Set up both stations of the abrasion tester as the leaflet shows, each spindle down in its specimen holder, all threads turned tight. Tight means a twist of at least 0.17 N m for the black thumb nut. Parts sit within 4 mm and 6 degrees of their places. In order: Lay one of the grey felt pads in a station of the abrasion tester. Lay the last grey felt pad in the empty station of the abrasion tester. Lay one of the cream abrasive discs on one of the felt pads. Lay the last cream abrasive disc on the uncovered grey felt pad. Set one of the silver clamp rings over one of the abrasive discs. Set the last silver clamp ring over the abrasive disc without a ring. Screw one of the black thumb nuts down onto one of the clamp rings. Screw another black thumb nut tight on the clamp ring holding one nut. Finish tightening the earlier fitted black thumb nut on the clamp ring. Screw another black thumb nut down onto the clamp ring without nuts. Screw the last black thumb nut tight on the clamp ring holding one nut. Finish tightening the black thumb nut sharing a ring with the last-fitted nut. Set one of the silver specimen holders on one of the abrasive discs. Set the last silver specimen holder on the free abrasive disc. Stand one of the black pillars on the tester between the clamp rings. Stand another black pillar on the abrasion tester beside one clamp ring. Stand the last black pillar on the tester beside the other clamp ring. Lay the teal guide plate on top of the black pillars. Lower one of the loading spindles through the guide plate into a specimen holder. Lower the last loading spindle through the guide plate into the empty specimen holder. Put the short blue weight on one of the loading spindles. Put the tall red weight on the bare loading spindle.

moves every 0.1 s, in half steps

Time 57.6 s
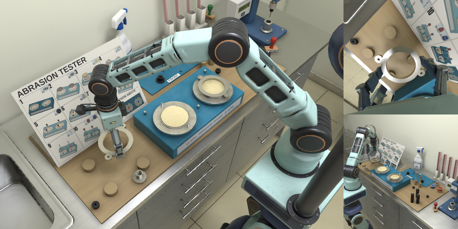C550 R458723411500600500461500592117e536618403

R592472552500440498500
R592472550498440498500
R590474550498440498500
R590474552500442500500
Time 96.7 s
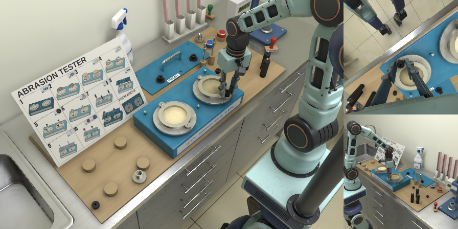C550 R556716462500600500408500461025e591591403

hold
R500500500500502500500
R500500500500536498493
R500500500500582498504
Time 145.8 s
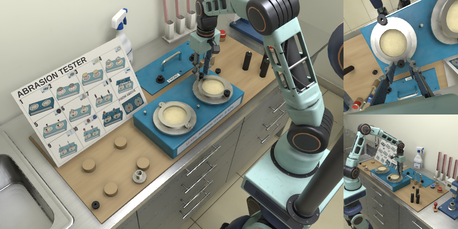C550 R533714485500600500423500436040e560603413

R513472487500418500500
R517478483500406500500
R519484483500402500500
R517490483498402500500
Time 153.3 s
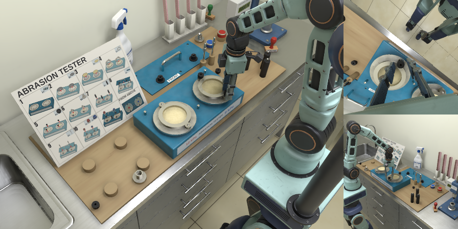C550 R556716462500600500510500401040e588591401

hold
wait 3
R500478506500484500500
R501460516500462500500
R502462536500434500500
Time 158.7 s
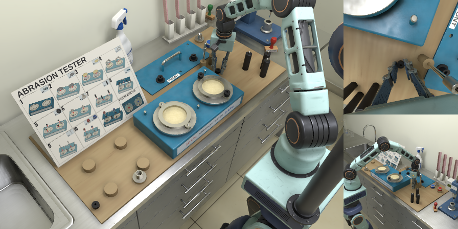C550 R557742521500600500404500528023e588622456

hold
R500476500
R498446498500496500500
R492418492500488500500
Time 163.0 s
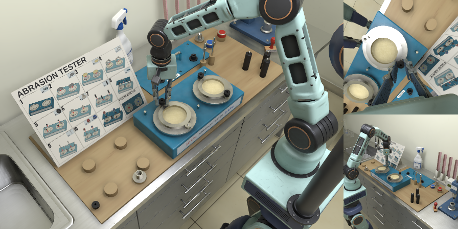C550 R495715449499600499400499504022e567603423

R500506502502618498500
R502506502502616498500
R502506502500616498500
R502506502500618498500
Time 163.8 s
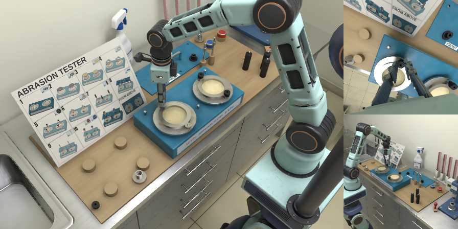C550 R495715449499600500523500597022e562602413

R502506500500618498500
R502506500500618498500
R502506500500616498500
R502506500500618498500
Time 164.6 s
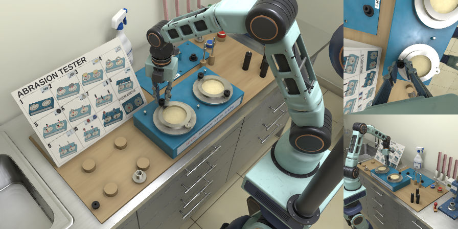C550 R495715449499600501592501460022e557602405

R500506500498618498500
R500506500500616498500
R500506500500616498500
R500506500500618498500
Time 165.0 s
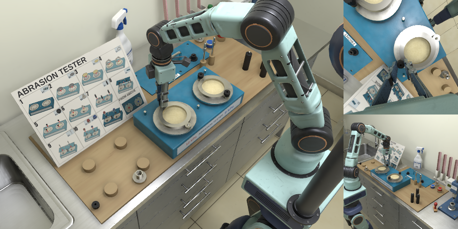C550 R495715449499600500528500404022e554603400

R500506500500618498500
R500506500500618498500
R500506502500610498500
R500506502500568498500
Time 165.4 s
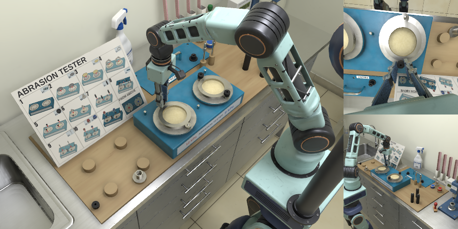C550 R495715449500600500450500413022e550604395

R500506502500526498500
hold
hold
R500506502500450500511
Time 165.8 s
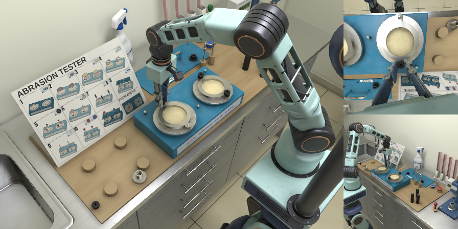C550 R495715449500600500449500414022e550605395

R500506502500402500500
R500504502500384500500
R500498498500382500500
R500498498498382500500
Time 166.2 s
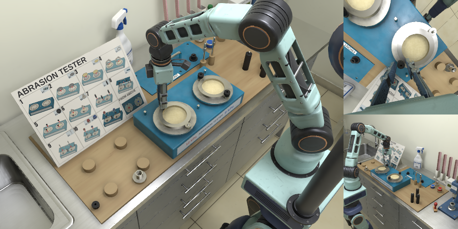C550 R495716449500600500533500405033e553603399

R500500500498382500500
R500500500500382500500
R500500500500382502500
R500500500498382500500
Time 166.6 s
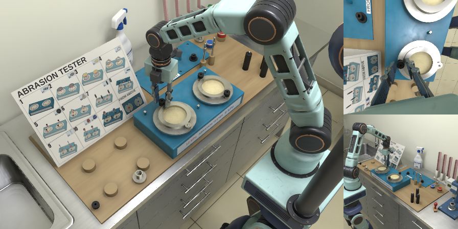C550 R495716449500600500594500465033e556602404

R500500500498382500500
R498500500498382500500
R500500500498382502500
R500500500500384502500
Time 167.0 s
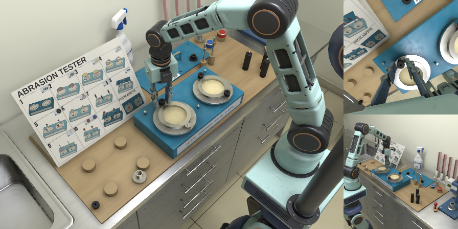C550 R495716450500600500586500550033e559602409

R500500500500382500500
R500498500500382500500
R500500500498382500500
R500500500498382500500e509500514
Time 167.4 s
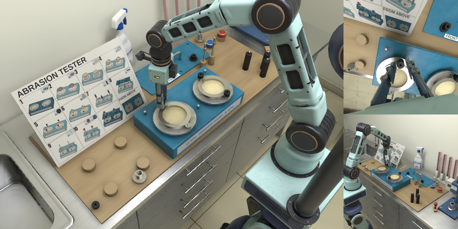C550 R495716449500600500516500599033e562602413

R500500500498382500500
R500500500500382500500
R500500500500382502500
R500500500498382502500
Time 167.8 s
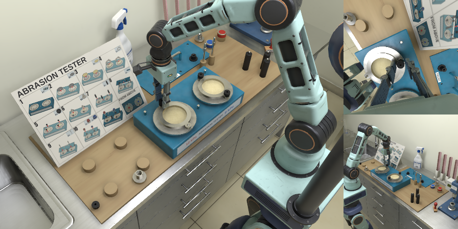C550 R495716449500600500434500575033e564602417

R500500500498384500500
R500500500500382500500
R500498500500382500500
R502498500500382500500
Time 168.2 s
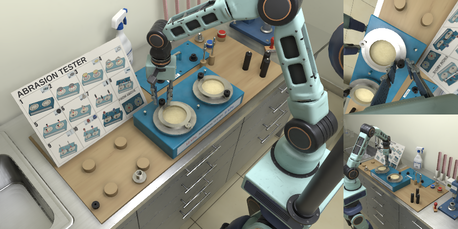C550 R495715449500600500400500497033e567603422

R500500500498384502500
R500500500498382502500
R500500500500390500500
R500500500500430500500
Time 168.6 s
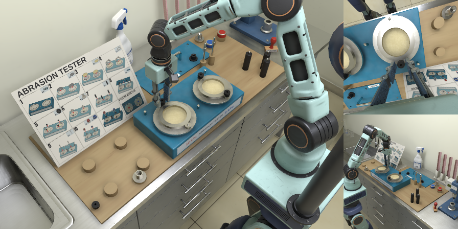C550 R495715449500600500434500425033e569605428

hold
R500500500500496500500
hold
R500500500500500500485
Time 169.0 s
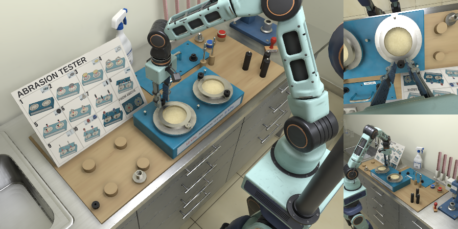C550 R495716449500600500438500422033e570605428

R500500500
hold
hold
hold
hold
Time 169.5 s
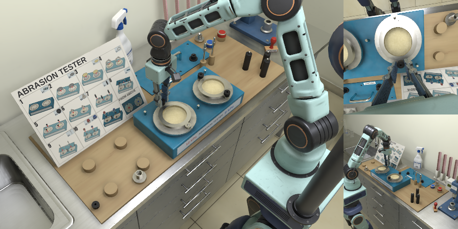C550 R495716449500600500438500422024e570605428

R500500500500510500493
R500500500500550500504
R500500500500592500500
R500500500500612500500
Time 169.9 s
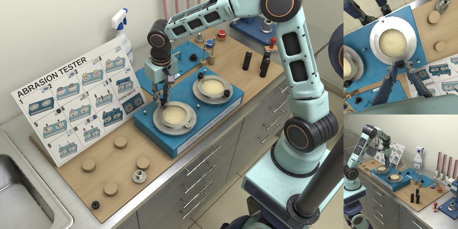C550 R495716449500600500414500449024e569604426

R500500500500618498500
R500500500502618498500
R500500500502616498500
R500500500500618498500
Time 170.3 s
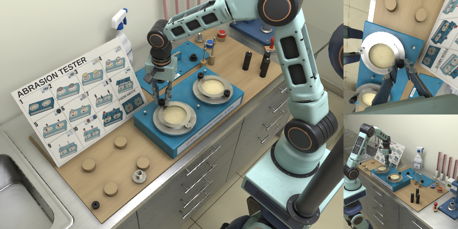C550 R495716449500600500406500534024e566603421

R500500500500618498500
R500500500500618498500
R500500500500618498500
R500500500500616498500
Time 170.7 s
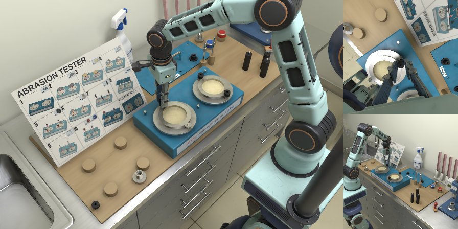C550 R495716449500600500466500594024e563602416

R500500500502618498500
R500500500502618498500
R500500500502618500500
R500500500502616500500
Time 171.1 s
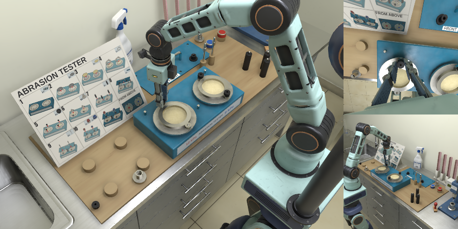C550 R495716449500600500551500586024e561602411

R500500500502618498500
R500502500502618498500
R500502500502618498500
R502502500500616498500
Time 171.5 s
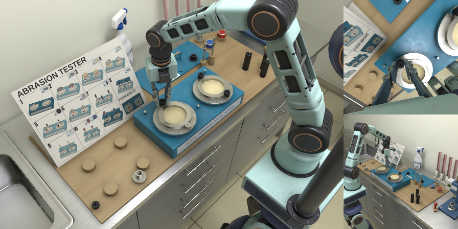C550 R495716449500600500599500515024e558602407

R502502502500618498500
R500502500502616498500
R500502500502618498500
R500502500502618498500
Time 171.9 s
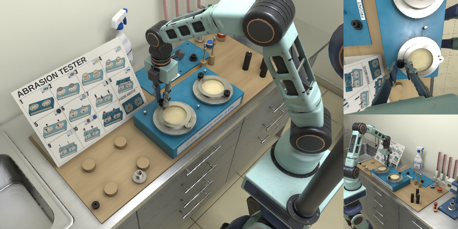C550 R495716449500600500574500433024e555603403

R502502500500616500500
R502502502500618500500
R500502500502616498500
R500502500502618498500
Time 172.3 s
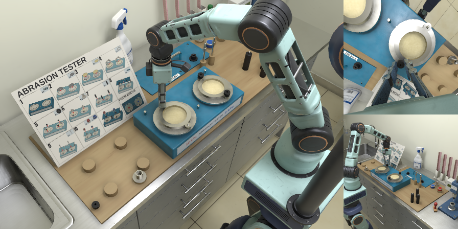C550 R495716449500600500496500400024e552604398

R500500500502612498500
R500500502500570498500
R500500502500524500500
hold
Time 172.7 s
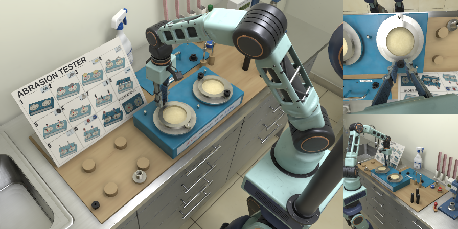C550 R495716449500600499446499416024e550605395

hold
R500500500500450500510
R500500500500402500509
R500500500500384500500
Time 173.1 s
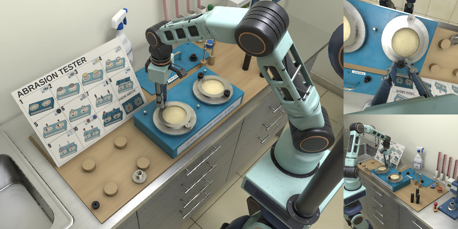C550 R495716449500600500479500402032e551604397

R500500500500384502500
R500500500498382502500
R502500500498382500500
R500500500500382500500
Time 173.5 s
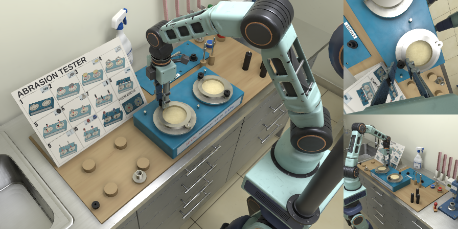C550 R495716450500600500562500421033e555603402

R500500500500382500500
R500500500498382500500
R500500500498384500500
R500500500498382502500
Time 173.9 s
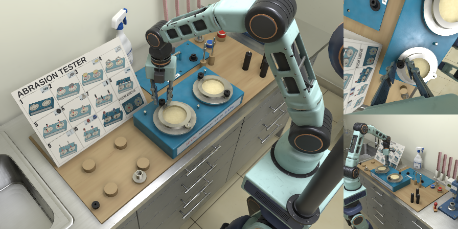C550 R495716450500600500600500498033e557602407

R500500500498382502500
R500500500500382500500
R498500500500382500500
R500500500498384500500
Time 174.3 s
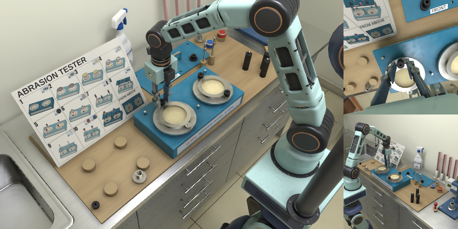C550 R495716449500600500565500576033e560602411

R500500500498382500500
R500500500498382502500e509500514
R500500500500382502500
R500500500500384500500
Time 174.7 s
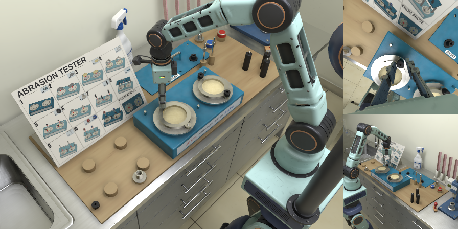C550 R495716449500600500483500599033e563602415

R500500500500382500500
R500502500498382500500
R500500500498384500500
R500500500500382502500
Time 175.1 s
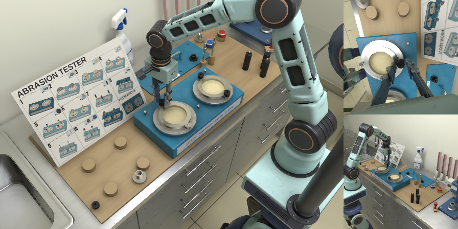C550 R495716449500600500413500550033e565603420

R500500500500382502500
R500500500500384500500
R500500500498382500500
R500500500498384500500
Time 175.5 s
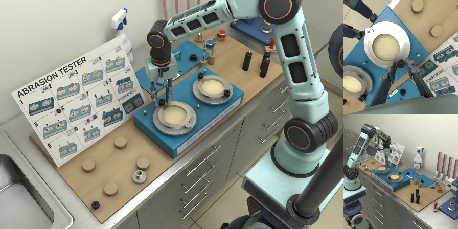C550 R495716449500600500407500464033e568604425

R500500500500392502500
R500500500500432502500
R500500500500476500500
hold
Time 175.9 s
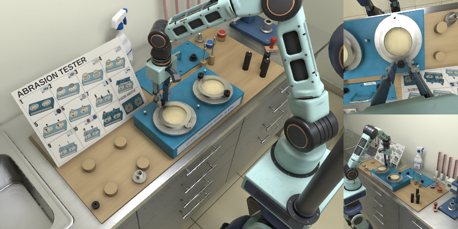C550 R495716450500600500437500422033e570605428

hold
R500500500500500500486
hold
hold
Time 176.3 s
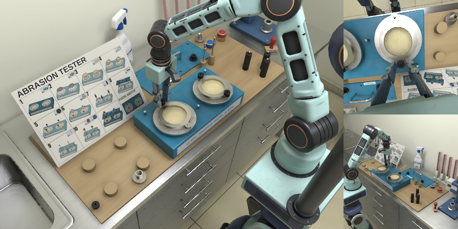C550 R495716450500600500438500422027e570605428

hold
hold
hold
R502500500500508500492
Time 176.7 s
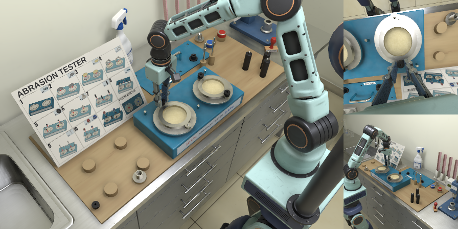C550 R495716449500600500437500422024e570605428

R502500500500550500500
R502500500500594500500
R502500500500612500500
R500500500500616498500
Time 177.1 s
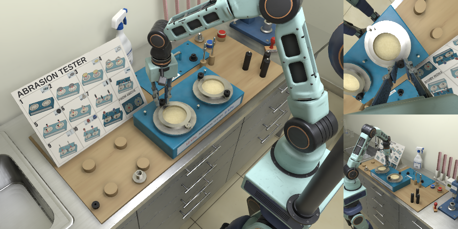C550 R495716450500600500402500479024e568604425

R500500500500616498500
R500500500500618498500
R500500500502618498500
R500500500502618498500
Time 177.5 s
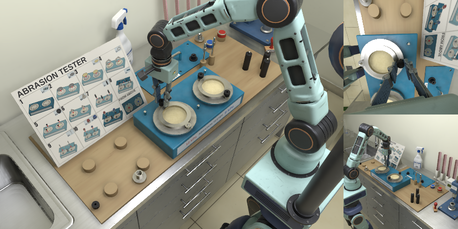C550 R495716449499600500422499563024e565602419

R500500500500616498500
R500500500500618498500
R500502500500618498500
R500502500500618498500
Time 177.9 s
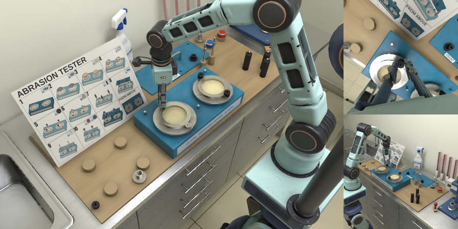C550 R495716449500600500499500600024e562602415

R500502500500618500500
R500502500500618500500
R500502502500618498500
R500502502502616498500
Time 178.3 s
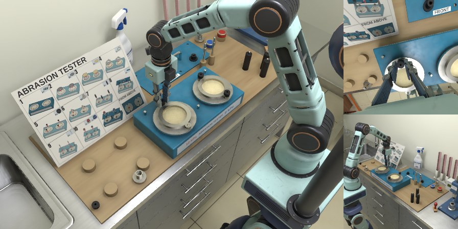C550 R495716449500600500576500565024e560602410

R500502502502616498500
R500502502502618498500
R500502502502618498500
R500502502502618498500
